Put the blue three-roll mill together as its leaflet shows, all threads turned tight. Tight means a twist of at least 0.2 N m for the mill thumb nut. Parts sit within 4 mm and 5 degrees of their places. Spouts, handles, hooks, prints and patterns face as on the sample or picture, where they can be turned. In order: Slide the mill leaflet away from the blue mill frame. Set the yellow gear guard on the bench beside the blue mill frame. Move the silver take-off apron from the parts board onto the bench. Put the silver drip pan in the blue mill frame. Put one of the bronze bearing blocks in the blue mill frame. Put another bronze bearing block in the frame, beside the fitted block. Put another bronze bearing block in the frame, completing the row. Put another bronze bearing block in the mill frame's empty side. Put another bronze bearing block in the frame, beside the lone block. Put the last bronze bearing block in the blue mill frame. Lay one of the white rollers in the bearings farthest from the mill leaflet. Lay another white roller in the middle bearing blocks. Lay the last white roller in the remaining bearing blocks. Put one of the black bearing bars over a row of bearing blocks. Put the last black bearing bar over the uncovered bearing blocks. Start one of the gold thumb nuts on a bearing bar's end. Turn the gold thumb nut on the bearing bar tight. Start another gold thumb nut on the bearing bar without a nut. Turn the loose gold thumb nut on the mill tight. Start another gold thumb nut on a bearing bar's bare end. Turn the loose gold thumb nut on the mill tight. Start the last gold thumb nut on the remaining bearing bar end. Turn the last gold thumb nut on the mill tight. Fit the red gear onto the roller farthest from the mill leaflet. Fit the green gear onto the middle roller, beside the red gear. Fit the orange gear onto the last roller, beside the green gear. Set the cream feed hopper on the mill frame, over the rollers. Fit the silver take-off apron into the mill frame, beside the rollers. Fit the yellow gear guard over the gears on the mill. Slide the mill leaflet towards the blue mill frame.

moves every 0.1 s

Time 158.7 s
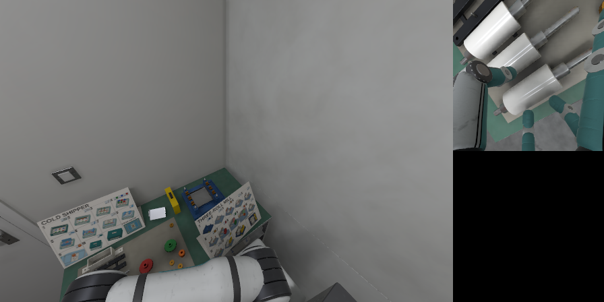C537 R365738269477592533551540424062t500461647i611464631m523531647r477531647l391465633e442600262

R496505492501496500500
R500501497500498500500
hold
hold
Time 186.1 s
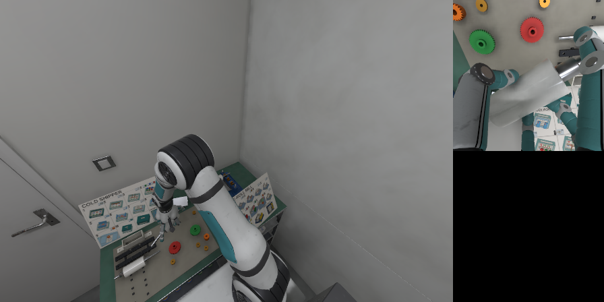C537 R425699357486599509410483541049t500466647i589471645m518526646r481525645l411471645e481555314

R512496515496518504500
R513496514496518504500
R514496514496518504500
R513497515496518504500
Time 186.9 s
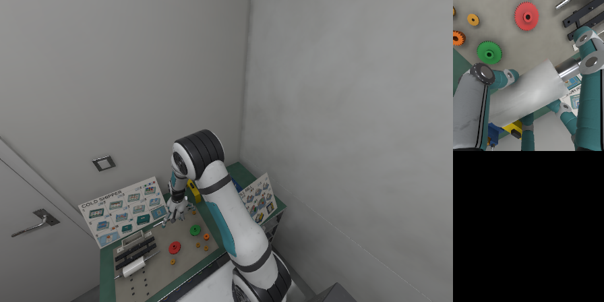C537 R432699368480598505439483577049t500466647i589471645m518525646r480525645l411471645e486556320

hold
hold
hold
R507497506498508502500
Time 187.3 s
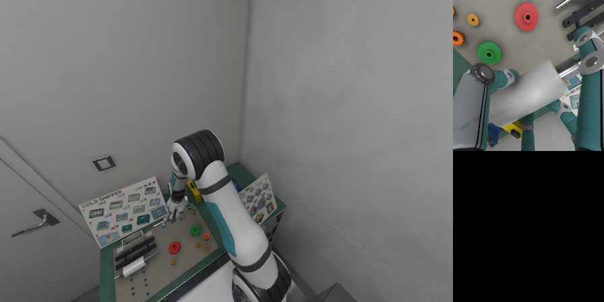C537 R432699368480598505440483578049t500466647i589471645m519525646r481525645l411471645e486556321

R511497513496515503500
R514497516495518504500
R513496515496518505500
R513496515496518505500
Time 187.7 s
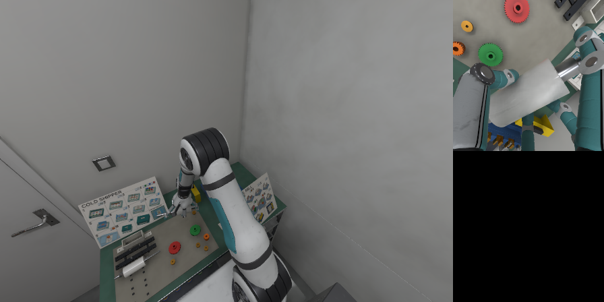C537 R437699375475597505465486592049t500466647i589471645m519525646r481525645l411471645e489556324

R513497515496518504500
R513497515495517504500
R513497515495517505500
R514497515496518505500t499526487m498483493
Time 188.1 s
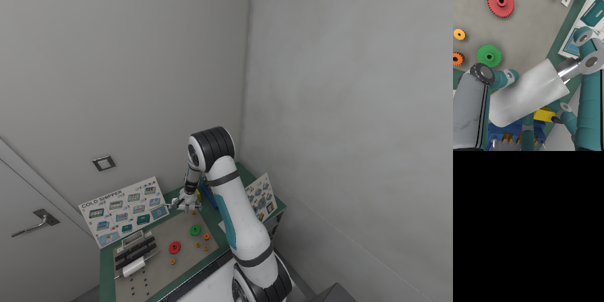C537 R442699382470595505492492599049t500466647i589471645m519525646r480525645l411471645e493557328

R514497515496518504500
R513496515496517505500
R513496515496517505500
R514497515496518505500t499527486
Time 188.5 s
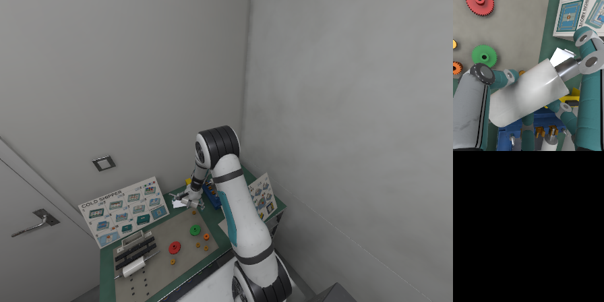C537 R447699389465593508519499598049t500466647i589471645m519525646r480525645l411471645e497558331

R514497515496518505500
R514497515496517506500
R513497515496517506500t499526487m499483493
R514497515496517505500
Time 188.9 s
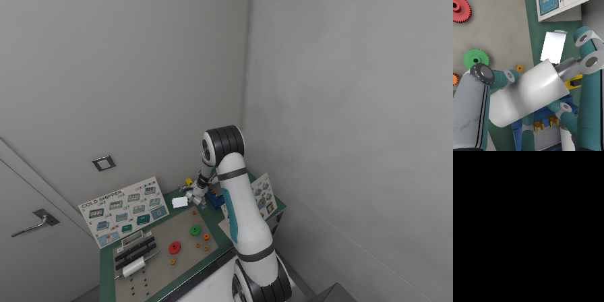C537 R452699397460591512545508589049t500466647i589471645m519526646r480525646l411471645e500559334

R514497515496517506500t499526486
R513497515496517506500t499527486
R513497516496517506500
R514497516496517506500t499526487
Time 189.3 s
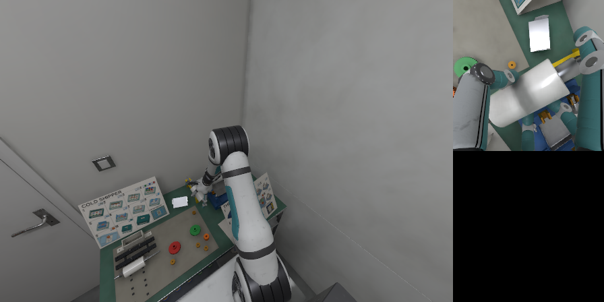C537 R457699404456588518566518573049t500466646i589471645m519526646r480525646l411471645e504560337

R514497515496518506500
R514497515496517507500t499526486
R513498515496517507500
R513500515496517506500
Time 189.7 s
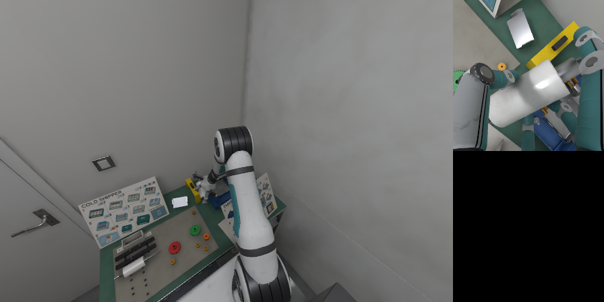C537 R462700412453585524580530551049t500466646i589471645m519526646r481526646l411471645e507562340

R513502515496517506500
R513504515496517507500
R513505515496517507500
R513507514496517507500
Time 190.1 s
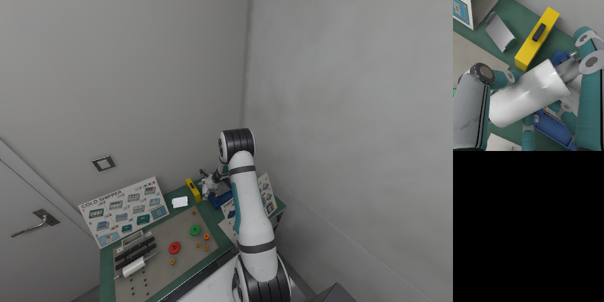C537 R468703419452582531587541527049t500467646i589471645m519526646r481526646l411471645e510566344

R513507514496517507500
R513507514496516507500
R513506515496516507500
R513507515496517508500
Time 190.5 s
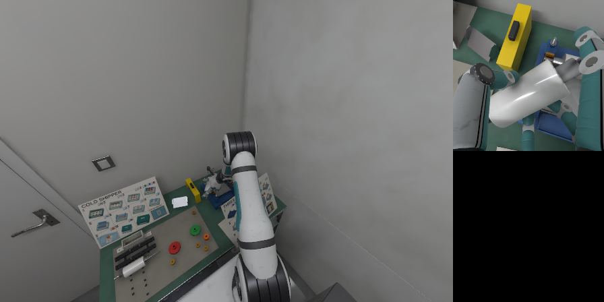C537 R473708427452579537586552501049t500467646i589471645m519527646r481526646l411471645e512571349

R512506515497517508500
R513507515497517508500
R513507515496517508500
R513507515496516508500t499526487m499482493r504479491
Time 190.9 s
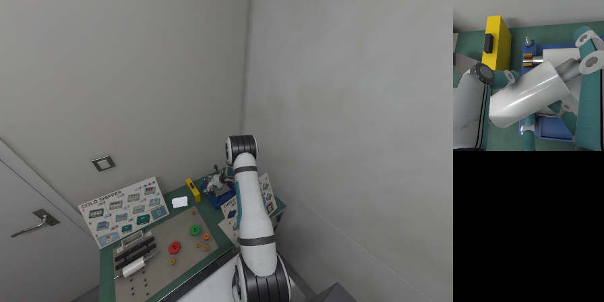C537 R478712434453576545576561476050t500467646i589471645m519527646r481526646l411471645e515577353

R513507515497516508500
R513507516498517508500
R513507515498517508500
R513507515498516508500
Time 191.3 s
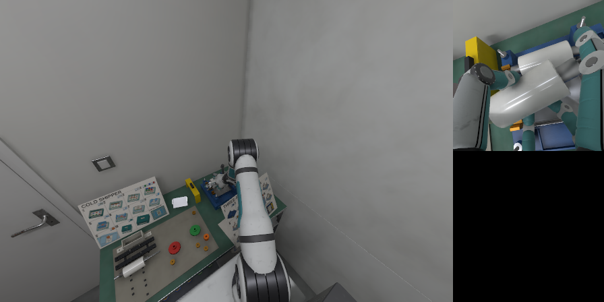C537 R484717442456573553558568455050t500467646i589471645m520527646r481527646l411471645e517583356

R512508515498516508500
R511509513498514507500
R509509510498511505500
R505507505499506503500
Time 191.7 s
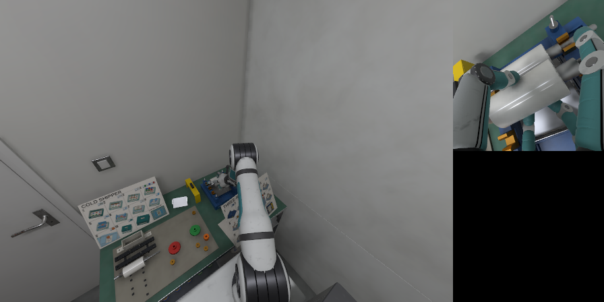C537 R488722448460571558542571443050t500468646i589471645m520527646r481527646l411471645e518589359

R502505501500503502500
hold
hold
Rt499525486r504477490
Rt499525487
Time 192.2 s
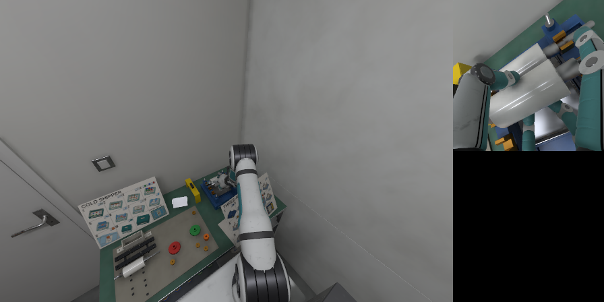C537 R488724449460570559540571442050t500468646i589471645m520527646r481527646l411471645e518591360

hold
hold
hold
R499496498
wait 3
R500499498
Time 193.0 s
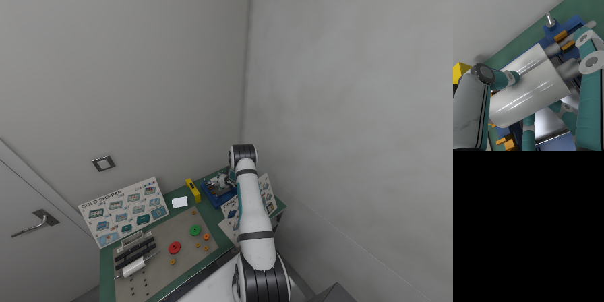C537 R488723449460570559540571442050t500468646i589471645m520527646r481527646l411471645e517591360

R500501498
R500504498
R500506498499500501500
R500508498t499525487m499482493
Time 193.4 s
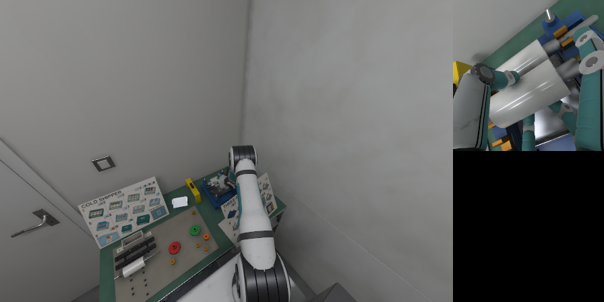C537 R488726449460571558540571442050t500468646i589471645m520527646r481527646l411471645e517593361

R501509498t499525488r504476490
R501507498t499525488
R501505499t499525488
R500503498t499525487m499483494
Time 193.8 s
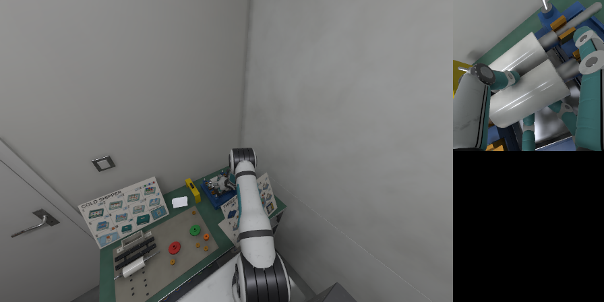C537 R488731448460571558540571441050t500467646i589471645m520527646r481527646l411471645e517597362

R500500498
hold
hold
R500499499t499513495m498492498r504489496
Rt500499500m500499500r500499500
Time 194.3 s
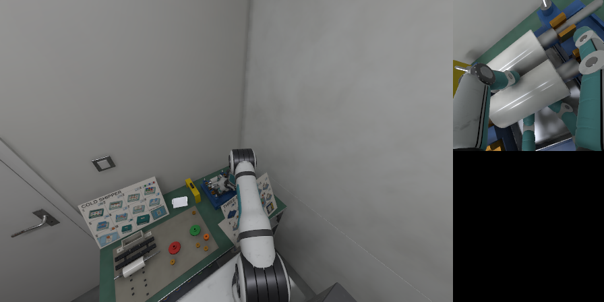C537 R488732449460571558540571441050t500467646i589471645m520527646r481527646l411471645e517598363

Rm501500500r499500500
Rm501500500r499500500
Rt500500499m501500500r499500500
Rt500499500m501501500r499500500
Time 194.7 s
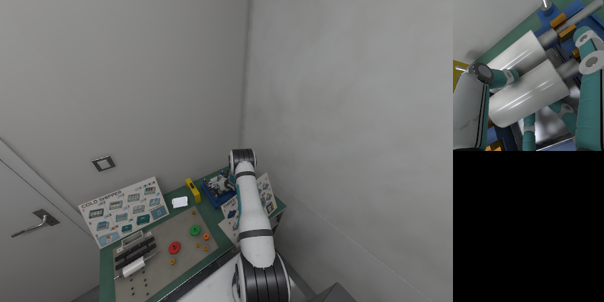C537 R487732449460571558540571441054t500465646i589471645m520529646r481529647l411471645e517598363

Rt500498500m503502500r498502500
Rt500498500m503502499r497502499
hold
Ri509497495m500501500r498501500l491497495
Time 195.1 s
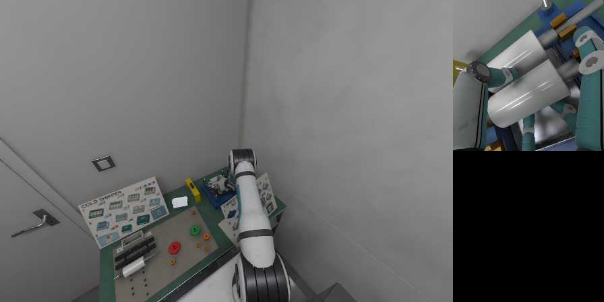C537 R487732449460571558540571441059t500463646i590471645m523531646r478531646l411471645e517598363

R501498498t500499501i513496493l485495492
R502496496i513496492m500500501l484495490
R504491492t500498500i512496492m501501500r499501500l487496491
R505485487501498499500i510496492m501501500l491497492
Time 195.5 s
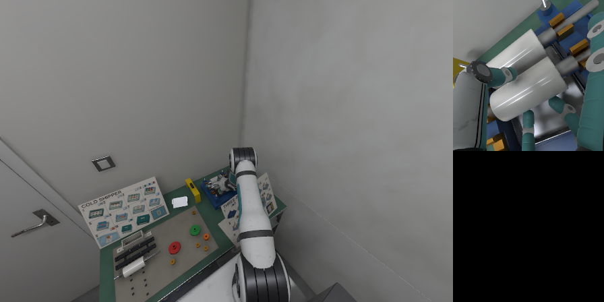C537 R489729446460571558540571442062t500461646i605466636m523532646r477531646l395466636e518596362

R502481484502494497500t500499500i508497494
R497481483504490495500i506498495l493498494
R492482484505487494500l493498494
R489483485505485493500l496499496
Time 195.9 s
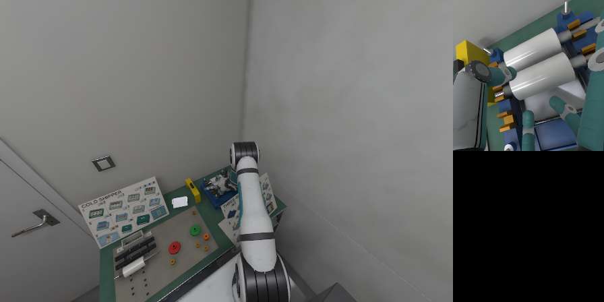C537 R486721440456570556554570454063t500461647i612464630m523532646r477532646l388464630e518587359

R488484485505483492500
R487484485506483493500l499500499
R487484485506484493500
R487484485506484493500
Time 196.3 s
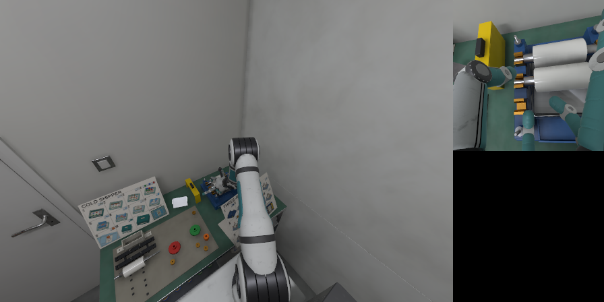C537 R481715433451571551571566477063t500461647i612463630m523532646r477532646l387463629e517580356

R487484485506483494500
R488485485507483494500
R488485485507484494500
R487484485507484494500
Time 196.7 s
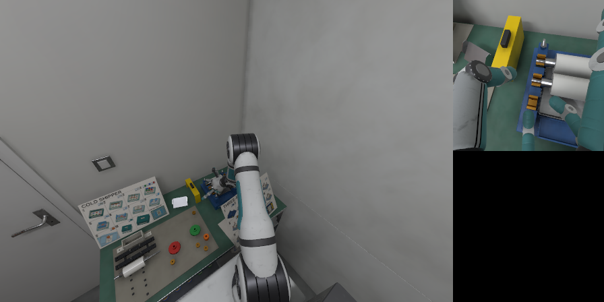C537 R475708427446571545580560503063t500461647i612463630m523532646r477532646l387463629e515574352

R487484486507484494500
R488485485507484495500
R489485486508484495500
R489485486508484495500
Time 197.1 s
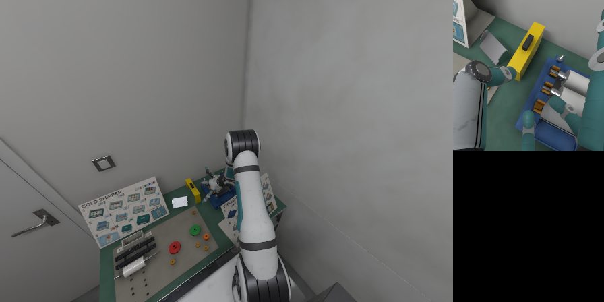C537 R469702420441571539581550530063t500461647i612463630m523532646r477532646l387463629e514569348

R488485486508483495500
R488485486508483495500
R488486486508484495500
R487487486508484495500
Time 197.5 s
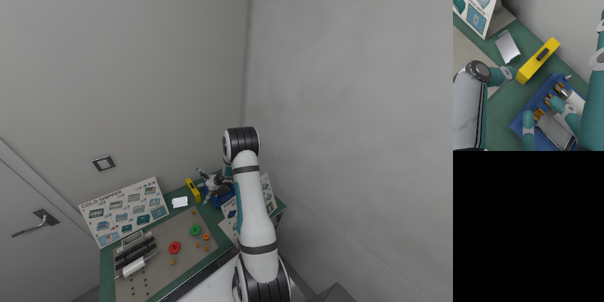C537 R464696414438571533574539556063t500461647i612463630m523532646r477532646l387463629e513564343

R487491484507484496500
R486495484507483496500
R486497484507483496500
R486498484507483496500
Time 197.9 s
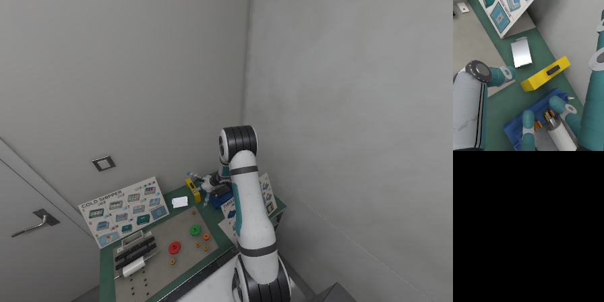C537 R457694407435572525558527577063t500461647i612463630m523532646r477532646l387463629e511562341

R486499483507483496500
R485499483507483497500
R485499483507483497500
R486499484507483497500
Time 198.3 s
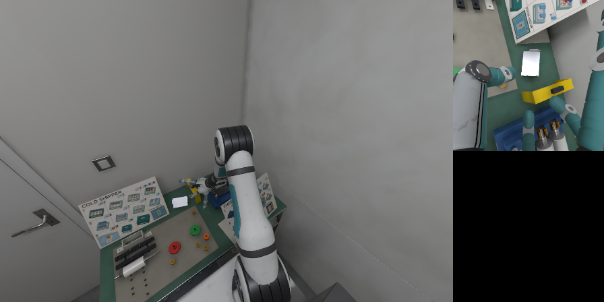C537 R450694399434573515537514592063t500461647i612463630m523532646r477532646l387463629e508561339

R487499484507483498500
R487499484507483498500
R486499484507483497500
R486499484507483498500
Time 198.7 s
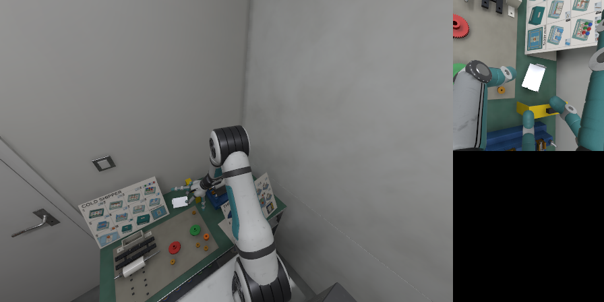C537 R444694392434575506512502599063t500461647i612463630m523532646r477532646l387463629e504561338

R486499484507483498500
R486499484507483498500
R487499485507483499500
R487499485507482499500
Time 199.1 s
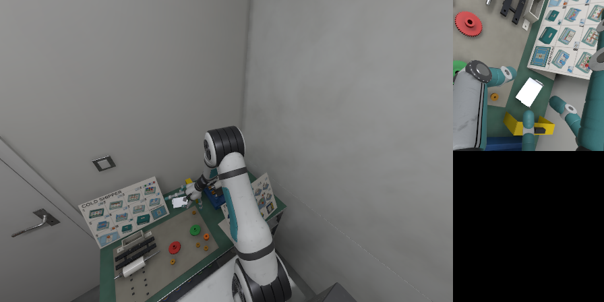C537 R438694385435576497485491598063t500461647i612463630m523532646r477532646l387463629e501560336

R487499485507482499500
R487499484507483500500
R490499487505487500500
hold
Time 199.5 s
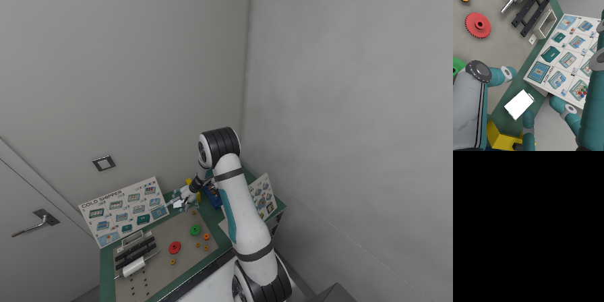C537 R432694379437577489463483592063t500461647i612463630m523532646r477532646l387463629e497561335

R500499499
R501499500500500500500
hold
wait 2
R502499500
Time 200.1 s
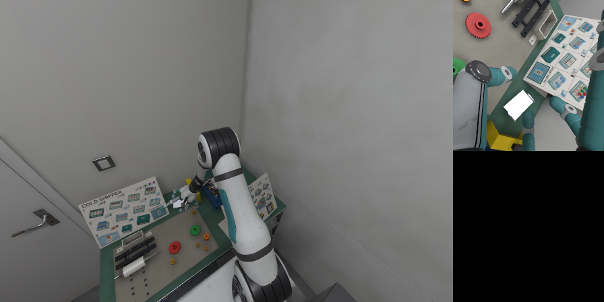C537 R432694379438577489463483591063t500461647i612463630m523532646r477532646l387463629e497561335

R503500500
hold
hold
hold
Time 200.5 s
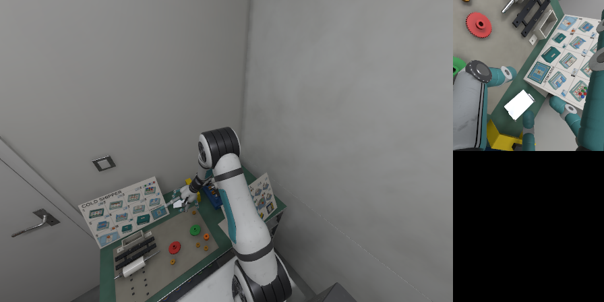C537 R433694379438577489463483592063t500461647i612463630m523532646r477532646l387463629e497561335

R495499493503493500500
R489499487507485500500
R486499485508482500500
R487499485507482500500
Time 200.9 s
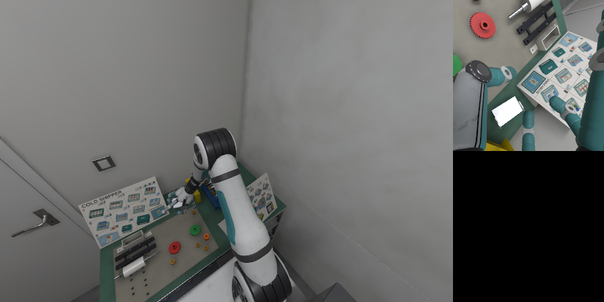C537 R428694374441579483445475579063t500461647i612463630m523532646r477532646l387463629e495561334

R487499485507483501500
R487499485507483501500
R487498485507483500500
R488498485507483500500
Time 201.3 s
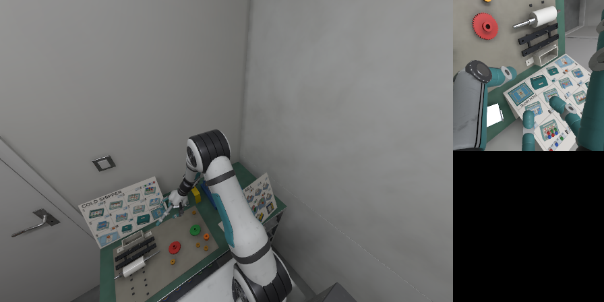C537 R422694367446581477426467559063t500461647i612463630m523532646r477532646l387463629e490561332

R488499485507482501500
R487499485506482502500
R487499486506483502500
R488499486507483501500
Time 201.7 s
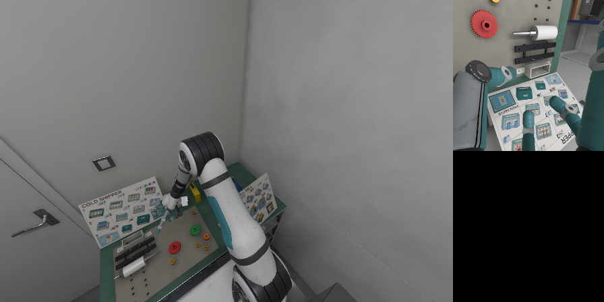C537 R416694361451582471414460533063t500461647i612463630m523532646r477532646l387463629e486562330

R488499485507482501500
R488499485506482502500
R488499485506483502500
R488499486507483502500
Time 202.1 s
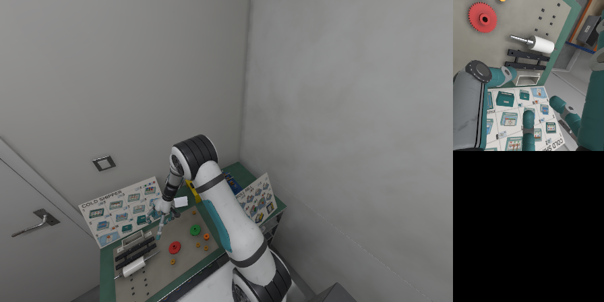C537 R410694354458584467410456504063t500461647i612463630m523532646r477532646l387463629e482563327

R488500486506483502500
R489502486506483501500
R490506488506482501500
R490510489505482502500
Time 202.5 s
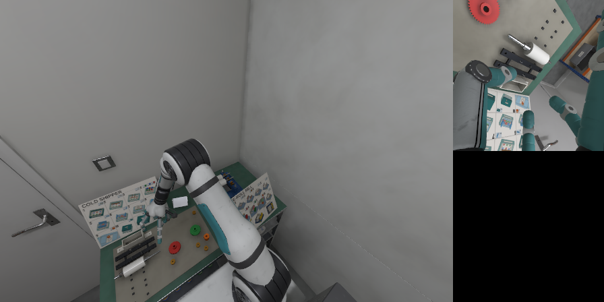C537 R405697348465587464414456475063t500461647i612463630m523532646r477532646l387463629e477565325

R491513489504482501500
R491514489505482501500
R491515489505482502500
R491515489505482501500
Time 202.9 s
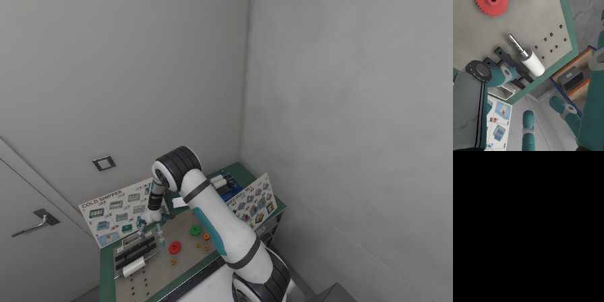C537 R401704343474589462425457449063t500461647i612463630m523532646r477532646l387463629e470571325

R491514489505482501500
R492514489504482502500
R492514489504482502500
R491514490504482501500
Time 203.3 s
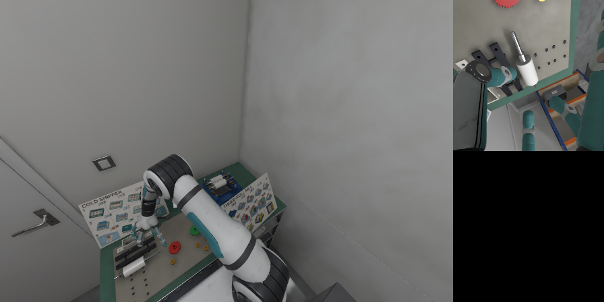C537 R396711339483591462444459428063t500461647i612463630m523532646r477532646l387463629e464577323

R491514489504482501500
R492515489504482502500
R492514489504482502500
R491514489504482502500
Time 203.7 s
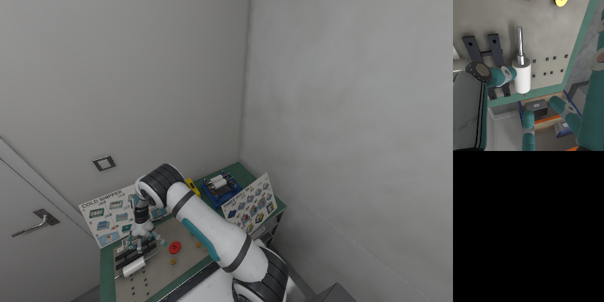C537 R392718334492593464468463413063t500461647i612463630m523532646r477532646l387463629e458584321

R491514489504482502500
R491514489504482501500
R491514489504482501500
R492515489503482502500
